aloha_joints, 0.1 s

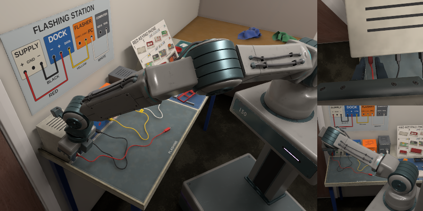R joints -7 75 -42 67 44 40 17, 719 -214 46, 16 -24 -96, -81 -59 1, 22. Torso joints 507. Base. Camera 721 319 666, -38 -67 -64, -89 45 5
[-0.116, 1.301, -0.732, 1.173, 0.770, 0.693, 0.303, 0.20, 0.507, 0.000, 0.000, 0.000]

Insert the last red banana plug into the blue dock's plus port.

[-0.128, 1.275, -0.732, 1.203, 0.766, 0.692, 0.296, 0.20, 0.507, 0.000, 0.000, 0.000]
